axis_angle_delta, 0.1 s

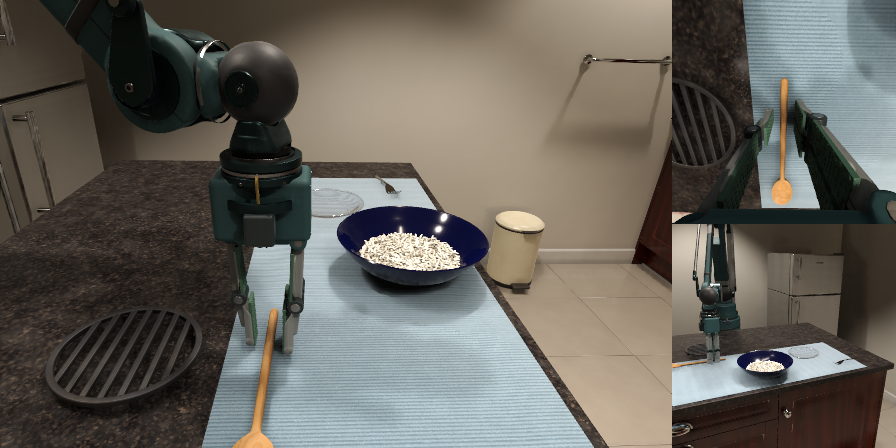R 396 -700 31, 0 0 -100, 70 -71 0, 36. Camera 96 -1080 394, 68 61 -41, 67 -74 2

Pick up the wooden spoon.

position: 0.0 0.0 -0.5; rotation: 0.87 0.41 0.29 0.1
